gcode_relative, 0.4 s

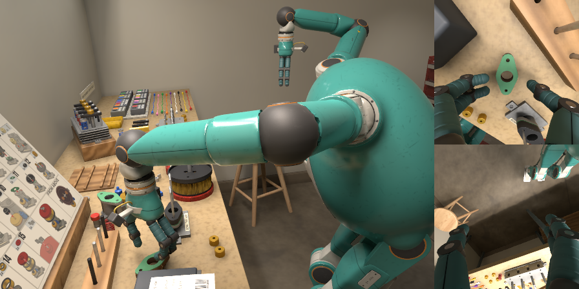R 248 -401 1081, 0 0 -100, 0 100 0, 126, tips 0 -75 146, 12 74 147, -12 74 147. L 453 476 898, 0 0 -100, 92 -38 0, 60, tips 0 42 142, 12 -35 135, -12 -35 135. Base. Camera 125 1020 1374, 27 -89 -37, -96 -26 -6

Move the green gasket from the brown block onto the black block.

T2 G91 G1 X0.0 Y0.4 Z-1.6 A-0.1 B0.0 C-0.2 S51.1
T2 M100 (thumb) 0.0 -4.9 -5.4
T2 M100 (middle) 0.0 1.4 -1.2
